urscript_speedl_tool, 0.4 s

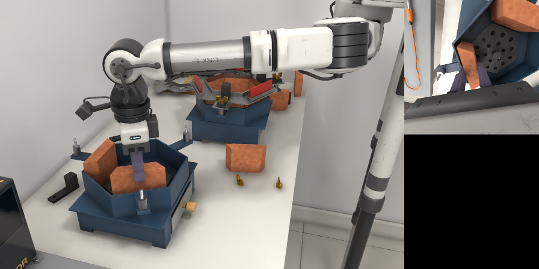R -129 431 609, 0 100 0, -23 0 97, 26. Base. Camera 1369, 0 50 87, 100 0 0

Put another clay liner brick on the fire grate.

speedl(in_tool([-0.002, -0.022, 0.009, 0.00, 0.00, 0.00]), a=5)
rq_move(255)
set_base([0.000, 0.000, 0.000])
